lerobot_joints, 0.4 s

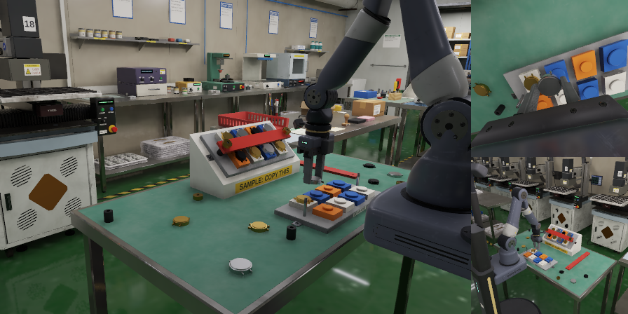R joints -4 31 117 0 32 4, 375 21 86, 0 0 -100, -1 -100 0, 45. Torso joints 527. Base. Camera -129 871 404, 66 -70 -27, -72 -69 3
{"j1.pos": -3.7, "j2.pos": 30.8, "j3.pos": 117.0, "j4.pos": 0.4, "j5.pos": 32.0, "j6.pos": 4.2, "grip.pos": 41, "t1.pos": 526.7, "forward.pos": 0.0, "left.pos": 0.0, "turn_left.pos": 0.0}

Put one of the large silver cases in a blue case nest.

{"j1.pos": -0.2, "j2.pos": 34.7, "j3.pos": 117.8, "j4.pos": -0.4, "j5.pos": 27.5, "j6.pos": -0.1, "grip.pos": 31, "t1.pos": 526.7, "forward.pos": 0.1, "left.pos": -0.1, "turn_left.pos": 0.0}
